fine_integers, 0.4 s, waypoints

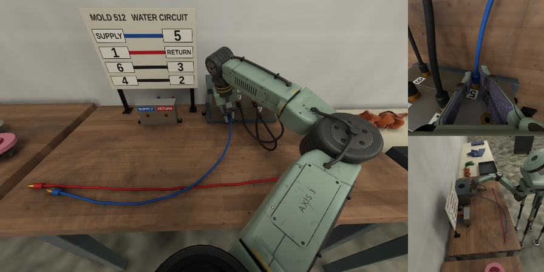R 792 -134 68, 23 -26 -94, 0 96 -27, 16. Base. Head -2 40. Camera 241 -3 416, 76 -3 -64, -4 -100 0
79172,-13402,6783,-485,28827,-3945,1630,0,0,0,-358,6998

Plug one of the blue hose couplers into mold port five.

78975,-13398,6803,-376,28921,-3963,3049,-35,3,-2,-363,6995
